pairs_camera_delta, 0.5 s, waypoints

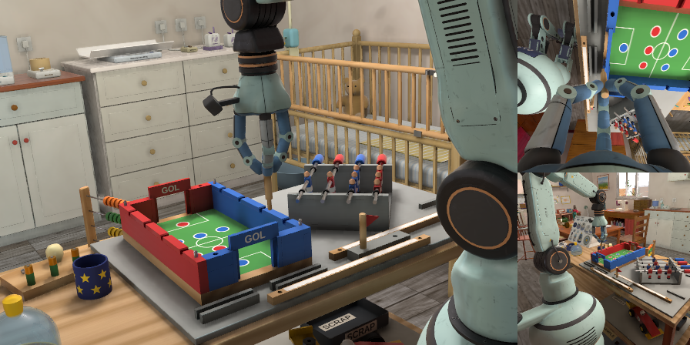R 12 -11 983, 8 95 30, -12 -29 95, 6, tips 0 -9 146, 10 5 146, -11 6 146. Base. Camera 489, -7 -95 -29

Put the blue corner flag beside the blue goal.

position x=-85 y=+42 z=-31 rotation rx=-2.3 ry=-22.9 rz=-6.3 grip=-6 thumb thumb_x=+0 thumb_y=+15 thumb_z=-9 index index_x=-19 index_y=-9 index_z=-13 middle middle_x=+19 middle_y=-11 middle_z=-13
